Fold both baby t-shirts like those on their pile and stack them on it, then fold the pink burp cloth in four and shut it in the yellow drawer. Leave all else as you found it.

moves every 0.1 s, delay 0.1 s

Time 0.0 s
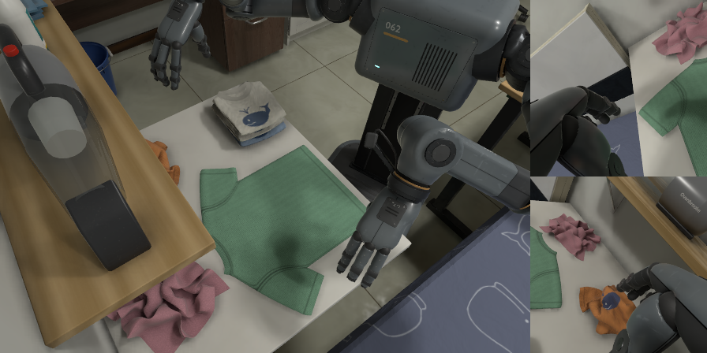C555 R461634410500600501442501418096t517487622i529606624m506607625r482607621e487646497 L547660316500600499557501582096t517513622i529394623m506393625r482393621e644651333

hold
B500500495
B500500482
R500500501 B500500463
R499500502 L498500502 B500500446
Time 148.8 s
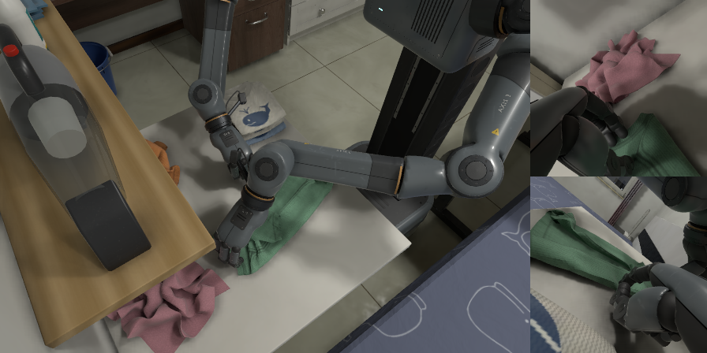C555 R490695380513596477549474417000t535578594i530612620m506540565r487537559e486609481 L486688330500600500561500579021t516472623i525434625m506434625r486434621e592638342

Ri500497501 Lt501496500r501506500
L502506501t501491498i500505499m500503499r501506500
Ri500497501 L502507501t502486496i499508498m500505498r501506500
L502506501
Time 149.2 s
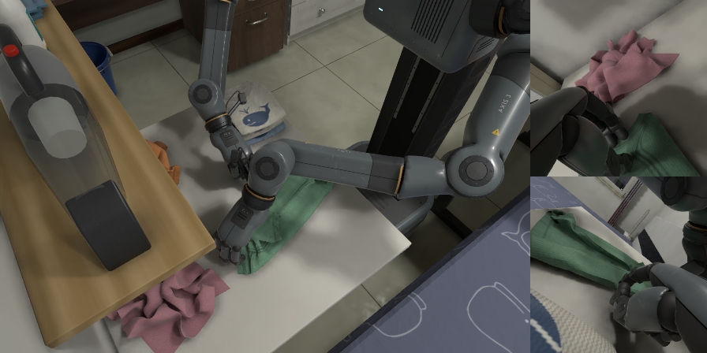C555 R490695380513596477549474417000t535578594i530611620m506540565r487537559e486609481 L486688330500600500561500579016t516469623i525436624m506436624r486438621e593638342

Ri500496502 L502505501t501493498
L502504501m500502500
L502504501t500498500i500501500r500501500
Ri500496501 L502504501t500498500
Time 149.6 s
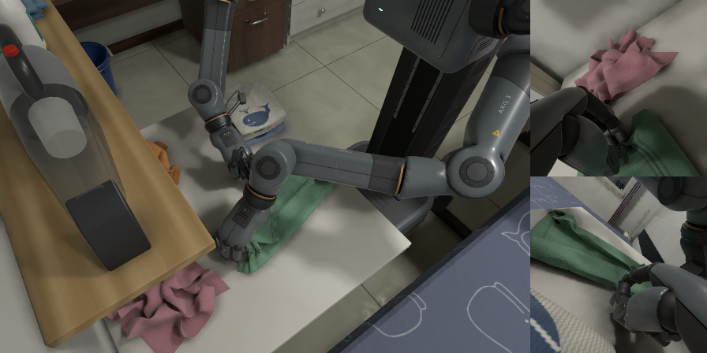C555 R490695379513596477549474417000t535578594i530611620m506540565r487537559e486609481 L486688331500600499561501579001t518459620i524443623m506440623r486442621e593639342

Ri500496501 L502504501t500497500i500502500r500502500
Ri500495501 Lm500502500
Lt500497499i500503499
Lt501496499i500504499m500503500r500502499
Ri500495502
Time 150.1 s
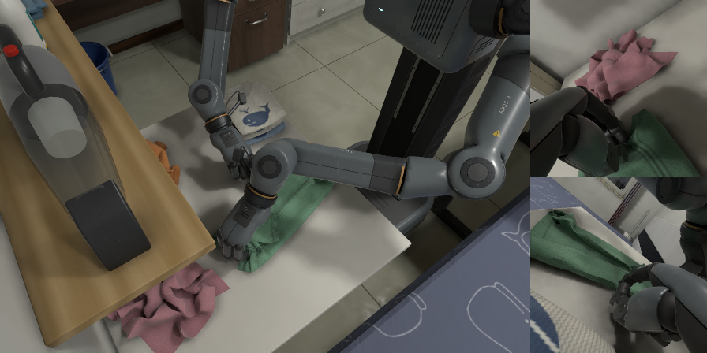C555 R490695379513596477549474417000t535578594i530610620m506540565r487537559e486609481 L487688331499600499561501579000t518458621i524443623m506442623r487444621e594639342

L501505501
Li500505499r500502500
Lm500502500
hold
Ri500495502 Lt501495498
Lm500502499
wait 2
L502499501500500500500
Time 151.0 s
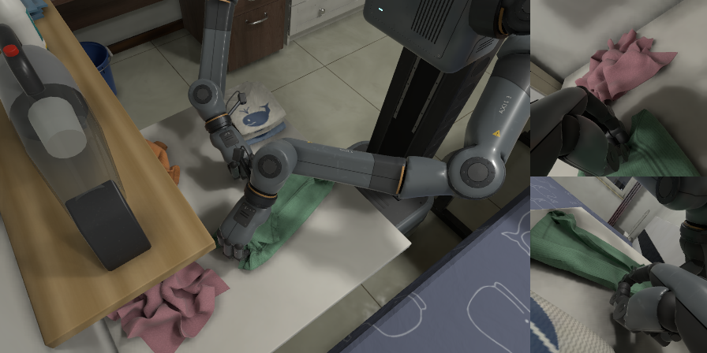C555 R490694379513596477549473417000t535578594i530610620m506540565r487537559e486609481 L487688331499600499561501579000t518458621i524443624m506444623r487447621e594639342

L502494501498500501500
L502488501497500502500
Ri500495502 L502485503497500503500e504496495
L503485504497500503500i500505499
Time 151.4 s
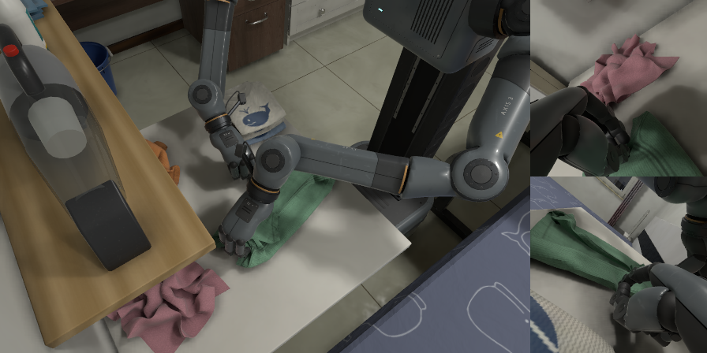C555 R490695379513596477549473417000t535578594i530610620m506540565r487537559e486609481 L487685332498600497561504579000t518458621i524443624m506444623r487447621e595639341

L503485504496500503500
L504485505495500503500t501494498
L505484506495500503500r500501500
L506484507495500504500
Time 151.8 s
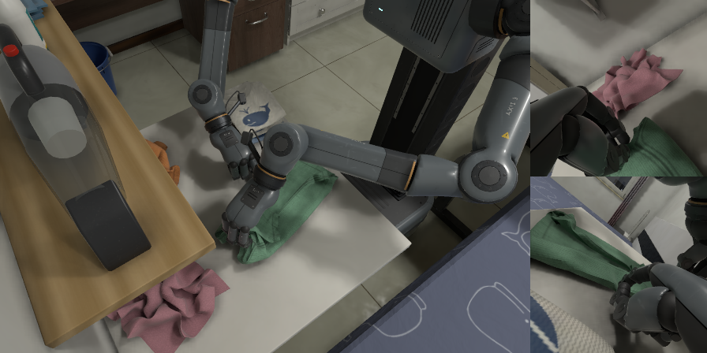C555 R490694379513596477549473417000t535578594i530610621m506540565r487537559e486609481 L489679334493599491561512579000t517459621i524444624m506445623r487447621e597638339

L506484508495500504500i500505498m500502500
L506485509495500504500
L507486510494500504500
L509486512493500505500t501493498
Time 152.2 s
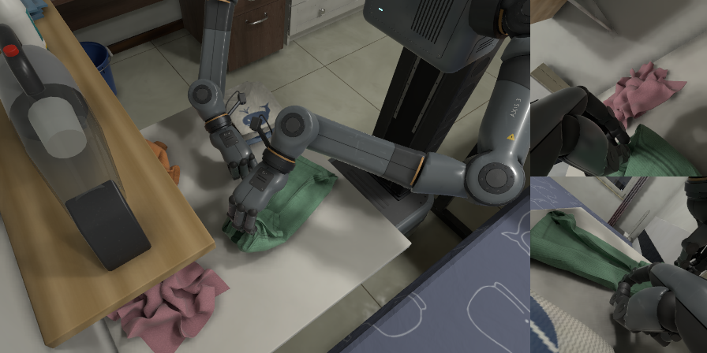C555 R490694379513596477549473417000t535578594i530610621m506540565r487537559e486609481 L491671337487598483560522577000t517459621i524444624m506445624r487447621e600638338

L511484514493500506500e508499497
L514484517492500506500e507499497
L515485520492500506500i500506498r500501500
L516486522492500506500m500502499
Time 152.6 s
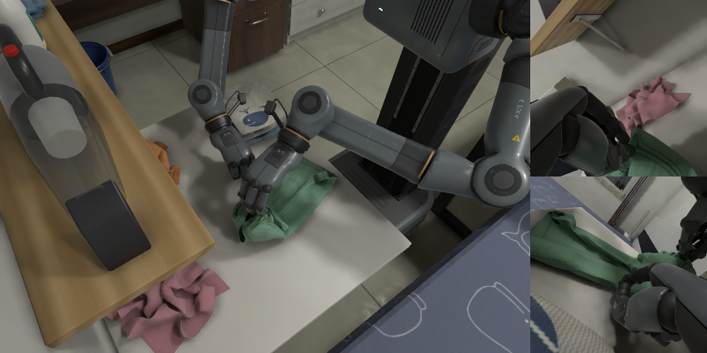C555 R490695379513596477549473417000t535578594i530610621m506540565r487537559e486609481 L496664343478594472557535574000t517458622i524443624m506445624r487447621e604638337

L517488523492500506500t501493498
L517492523492500506500
L517495522493500505500e504504502
R499502502 L516499520494500505500
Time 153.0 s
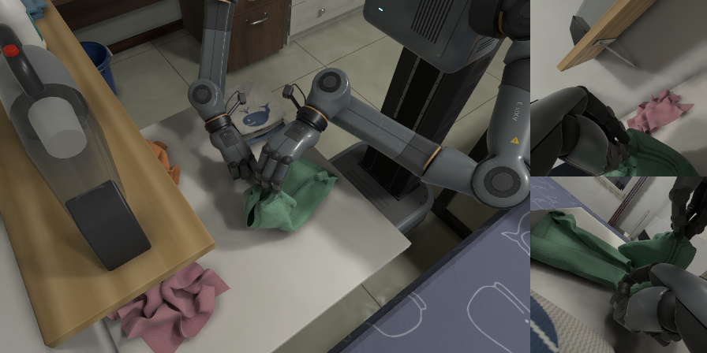C555 R490694379513596477549473417000t535578594i530610621m506540565r487537559e486609481 L504659353469586460553551568000t517458622i524443624m506445624r487448621e607641338

R497502504 L515502519494500505500i499507498
R495501507 L514504519494500504500
R494500509 L514506519494500504500t501493497
R492498511 L514507519494500504500t501492497m500503499r500501500e500506505
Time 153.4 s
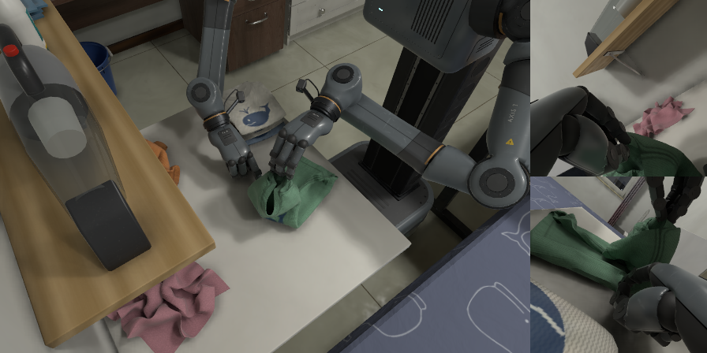C555 R489694381513596477549474417000t535578594i529610621m506540565r487537559e486608482 L510659362463580452549561563000t517458622i524444624m506445624r487448621e608643340

R491497512e499492508 L514508518495500504500
R491496512e499491507 L513508516495500504500e504511510
R492495512 L512509515496499503500e509517515
R493495511i500502499 L511509513496499502500e511518517
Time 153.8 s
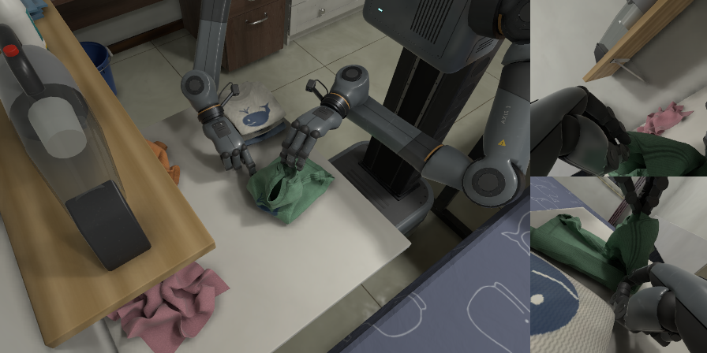C555 R485693385513597478549474417000t535578594i529606622m506540565r487537559e486606485 L515662368458574447545568558000t517458622i524444624m506445624r487449621e609647343

R493494510i500504499 L509509512497500502500e513516516
R493492509i500504499 L508509511497500502500e513515516
R492490508500501500500i500502499 L507510509497500502500e514514516
R492488507500502500500 L507511509498500502500e514513516
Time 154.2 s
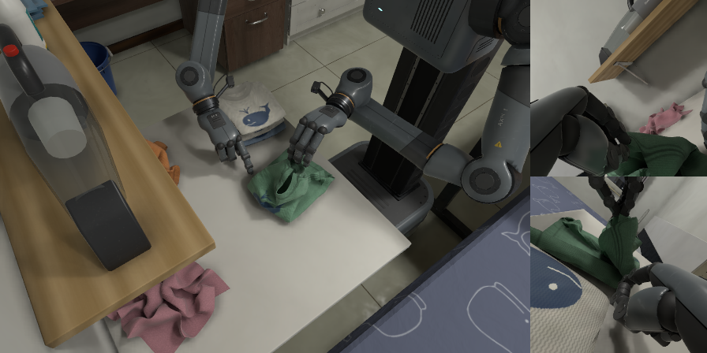C555 R482690390513597478549474417000t535578594i529609621m506540565r487537559e485603488 L520666374456569443543572555000t517458622i524444624m506445624r487449621e614654350

R492486506500502500500 L507511508498500502500e514511515
R491486506500502500500 L506511508498500502500e510508511
R491485506500503500500 L505512507
R492485505500503500500 L504511506499500501500
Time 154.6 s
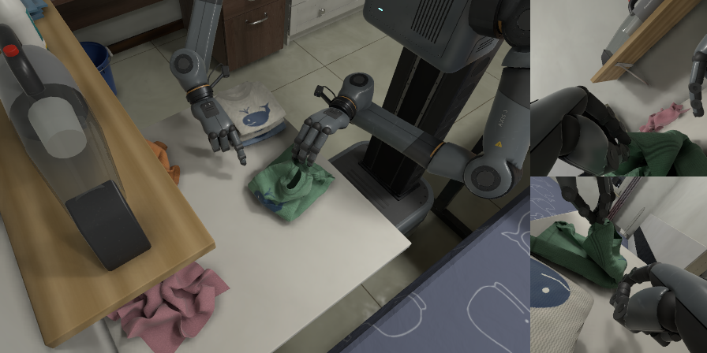C555 R478684393512597477546474415000t535578594i530610621m506540565r487537559e485599492 L523671378454566440540575552000t517458622i524444624m506445624r487449621e620659357

R492485505500503500500 L504511505499500501500
R492486505 L504511504
R493487504500502500500 L503510503
R496493502 L502506502
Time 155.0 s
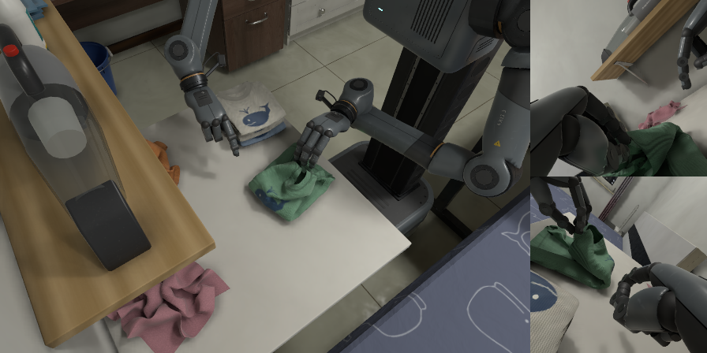C555 R474678395511597477543474413000t535578594i530610621m506540565r487537559e486595495 L524676379454565440539576551000t517458622i524444624m506445624r487449621e621660358

L501502501499500500500
R500500500
hold
hold
hold
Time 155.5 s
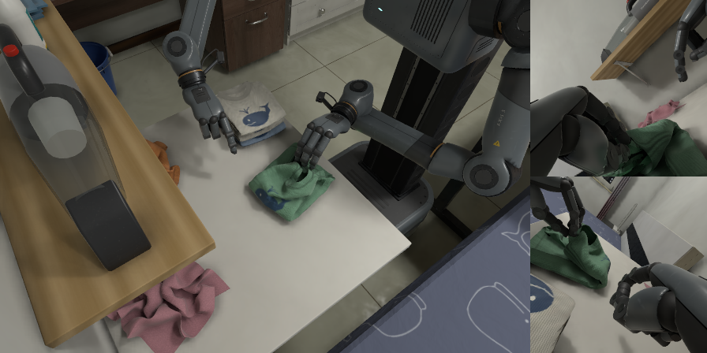C555 R474676396511597477542474413000t535578594i530610621m506540565r487537559e486594496 L525677380454564439539577551000t517458622i524444624m506445624r487449621e621660359

L500499500
hold
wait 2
R507498495 L502500502
R513496491501500500500 L503501503499500501500e505503504
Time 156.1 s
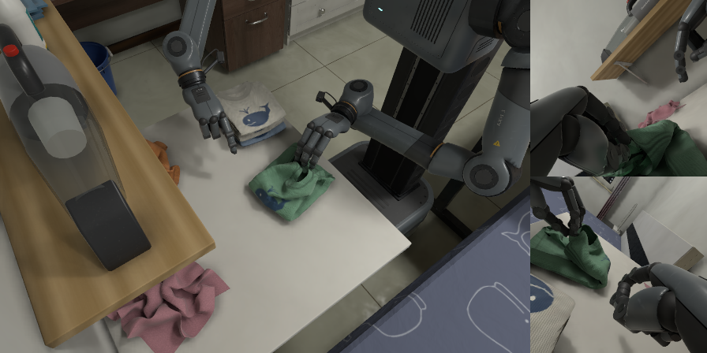C555 R474676396511597477542474413000t535578594i530610621m506540565r487537559e486594496 L525677380453564439539577551000t517458622i524444624m506445624r487449621e621660359

R517495488 L503501503e507504507
R518495488 L503502503499500501500e507504508
R519495487501500500500 L503501505499500501500
R519495487 L504502505498500501500
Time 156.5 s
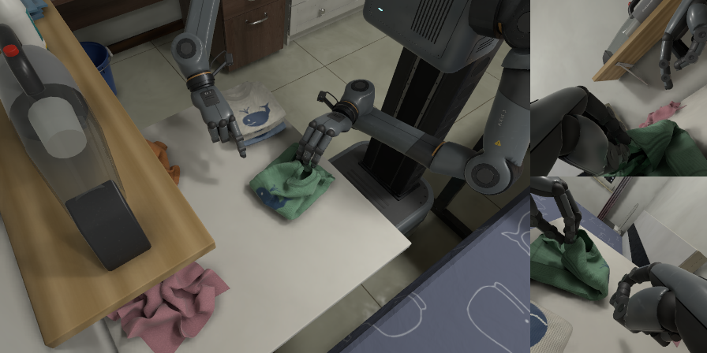C555 R480675391511597477542475413000t535578594i530610621m506540565r487537559e486592494 L526677381453563438538578550000t517458622i524444624m506445624r487449621e623662361

R519496487501500501500 L504502505498500502500
R517496487501500501500 L504503504
R515497488 L504502505499500501500
R514498489501500500500 L504502505498500501500e505504507
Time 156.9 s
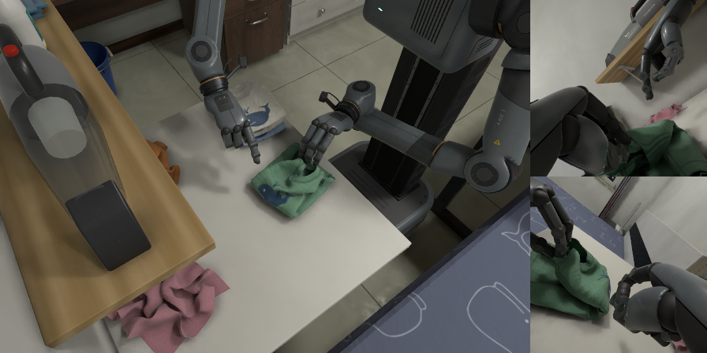C555 R488673385510597479542477412000t535578594i530610621m506540565r487537559e485590491 L527678383451560437537580548000t517458622i524444624m506445624r487449621e624662363

R512500491 L503503505498500502500e508505509
R509500492 L504503505498500502500e508504509
R508500492500500501500 L504503505
R507500492501500501500 L504503504498500501500
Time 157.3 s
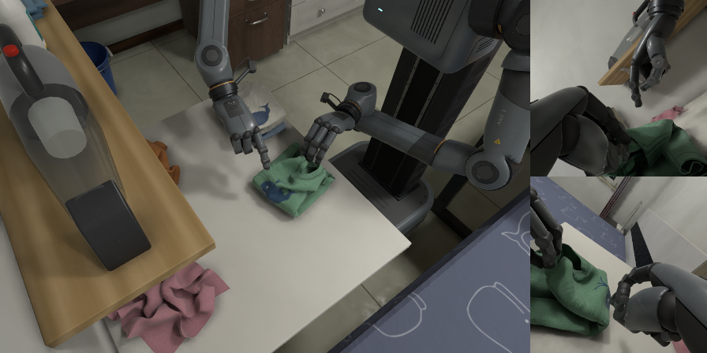C555 R493672381510598480542478412000t535578594i530610621m506540565r487537559e485590487 L529679385450557435535582546000t517458622i524444624m506445624r487449621e626664366

R506501494 L503503504498500501500
R505501495 L503503504499500501500
R505501496 L503502504499500501500
R503501497 L502502504499500501500e505502506
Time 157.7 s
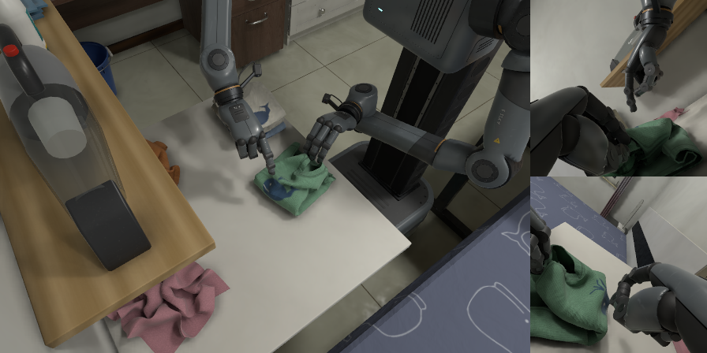C555 R496673378509598481542479412000t535578594i530610621m506540565r487537559e485589484 L530680387449555434534583544000t517458622i524444624m506445624r487449621e627665367

R502502498 L502502503499500501500e508503509
R501502499 L502502502499500501500e508502508
R501501499
hold
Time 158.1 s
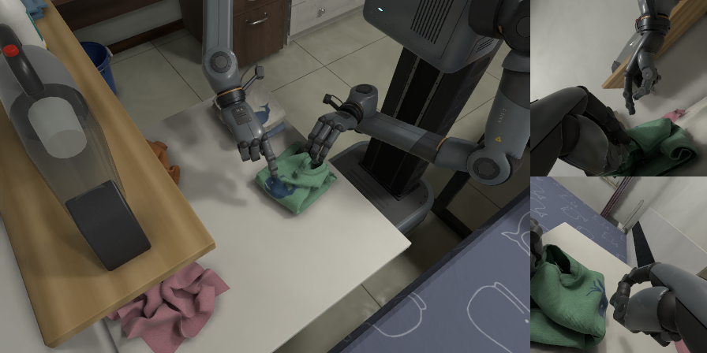C555 R497674377509598481542479412000t535578594i530610621m506540565r487537559e485590483 L531681388448553433533585542000t517458622i524444624m506445624r487449621e629666370

hold
hold
hold
R500502500
R501505500
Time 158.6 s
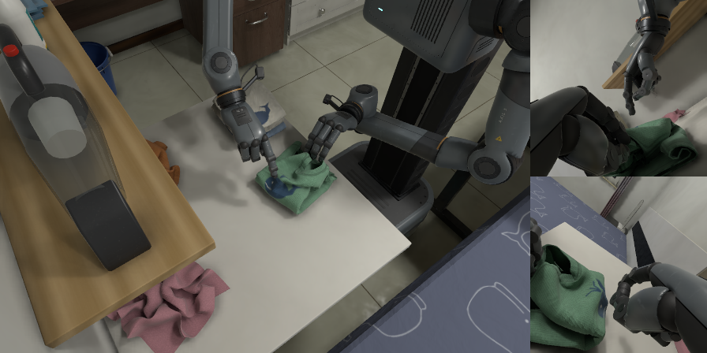C555 R497674377509598481542479412000t535578594i530610621m506540565r487537559e485590483 L531681388448553433532585542000t517458622i524444624m506445624r487449621e629666371

R502507499
R502508498
R501510498
R502511499 L501500500
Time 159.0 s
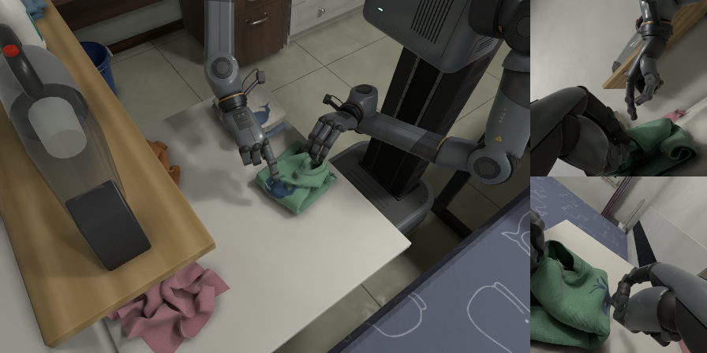C555 R498677376509598481542479412000t535578594i530610621m506540565r487537559e485592482 L531681388448553433532585542000t517458622i524444624m506445624r487449621e629665371

R502512499
R501512499
R500512500
R500513500
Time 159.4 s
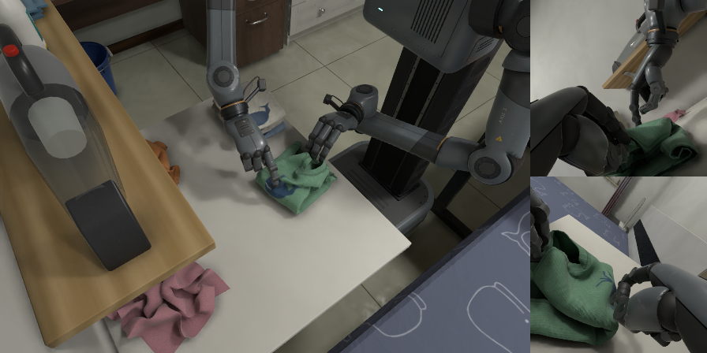C555 R498682376509598481542479412000t535578594i530610621m506540565r487537559e485596481 L531681388448553433532585542000t517458622i524444624m506445624r487449621e629665370

R500512500
R500512500
R500510500
R500509500
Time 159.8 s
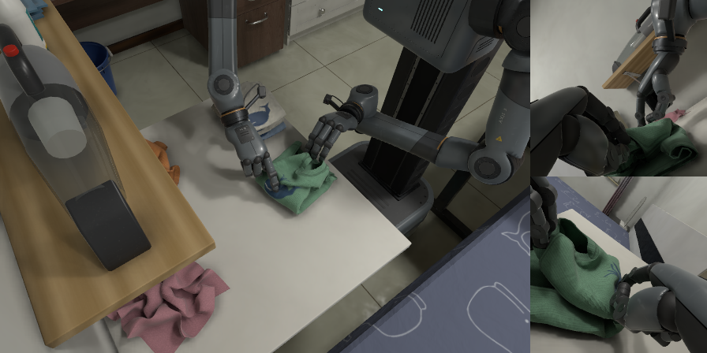C555 R498688376509598481542479412000t535578594i530610621m506540565r487537559e485600480 L531681388448553433532585542000t517458622i524444624m506445624r487449621e629665370

R500507500
R501506500
hold
R500501500
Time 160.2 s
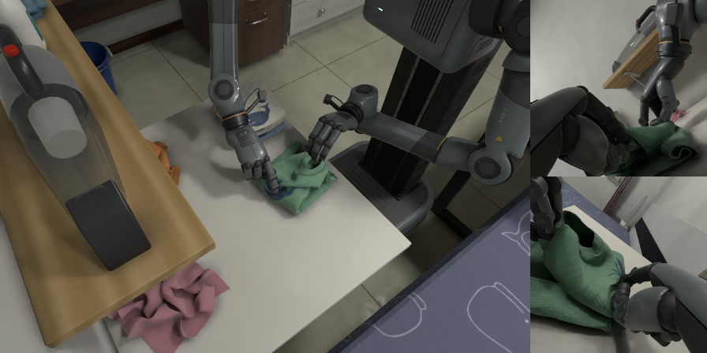C555 R498690376509598481542479412000t535578594i530610621m506540565r487537559e485603480 L531681388448553433532585542000t517458622i524444624m506445624r487449621e629665370

hold
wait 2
R500502500
R500503500
hold
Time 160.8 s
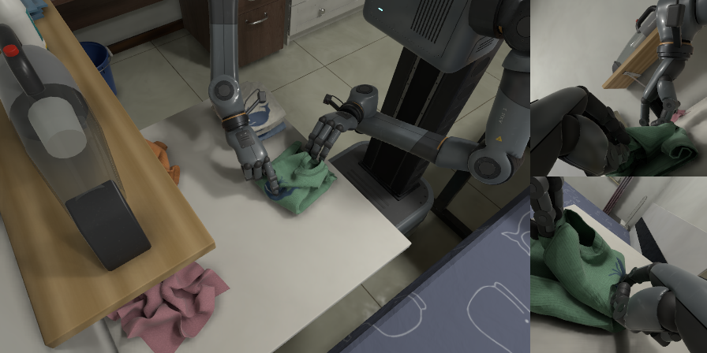C555 R498691376509598481542479412000t535578594i530610621m506540565r487537559e485603480 L531681388448553433532585542000t517458622i524444624m506445624r487449621e629665370

R500501500
hold
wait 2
R500502500
R500503500
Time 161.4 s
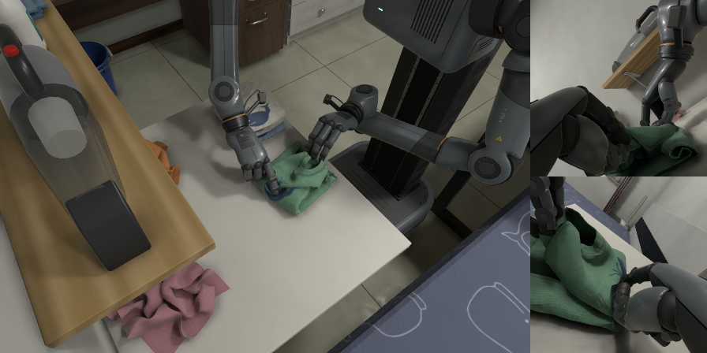C555 R498692376509598481542479412000t535578594i530610621m506540565r487537559e485604479 L531681388448553433532585542000t517458622i524444624m506445624r487449621e629665370

R500503500
hold
hold
hold
R500502500
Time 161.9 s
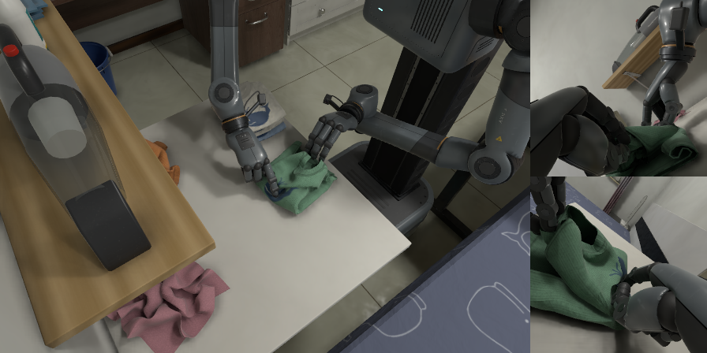C555 R498693376509598481542479412000t535578594i530610620m506540565r487537559e485605479 L531681388448553433532585542000t517458622i524444624m506445624r487449621e629665370

R500503500
R500503500
hold
Rt500499500
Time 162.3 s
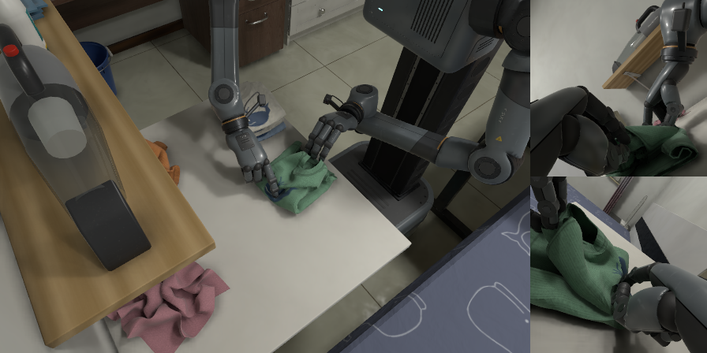C555 R498693376509598481542479412000t535578594i530611620m506540565r487537559e486605479 L531681388448553433532585542000t517458622i524444624m506445624r487449621e629665370

Ri500499501
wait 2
R500503500i500498501
R500504500
R501504500
